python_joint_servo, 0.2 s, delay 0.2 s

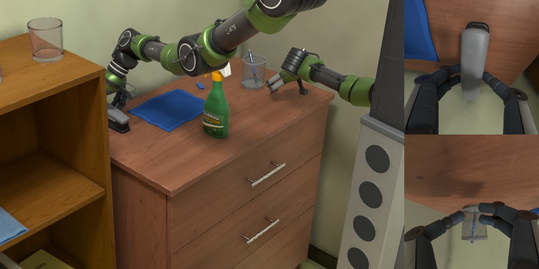R joints -1 -5 96 -53 -61 -58, 582 -296 46, 68 -6 -73, 3 100 -5, 21, tips 0 -20 129, 12 19 131, -12 19 131. L joints -3 43 38 -38 -77 -62, 755 251 54, 32 -4 -95, -17 98 -10, 36, tips 0 27 146, 12 -26 146, -12 -26 147. Torso joints 686. Camera -761 1137 994, 66 -55 -51, -63 -78 3
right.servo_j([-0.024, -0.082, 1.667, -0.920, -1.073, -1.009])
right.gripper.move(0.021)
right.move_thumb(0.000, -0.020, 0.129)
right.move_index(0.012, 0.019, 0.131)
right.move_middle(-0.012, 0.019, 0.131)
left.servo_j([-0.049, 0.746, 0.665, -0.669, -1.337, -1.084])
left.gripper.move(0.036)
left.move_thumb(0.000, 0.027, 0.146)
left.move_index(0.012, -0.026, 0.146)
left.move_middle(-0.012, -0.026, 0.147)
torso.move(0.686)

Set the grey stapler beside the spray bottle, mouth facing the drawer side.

right.move_thumb(0.000, -0.019, 0.129)
left.gripper.move(0.017)
left.move_thumb(0.000, 0.004, 0.137)
left.move_index(0.012, -0.010, 0.142)
left.move_middle(-0.012, -0.009, 0.142)
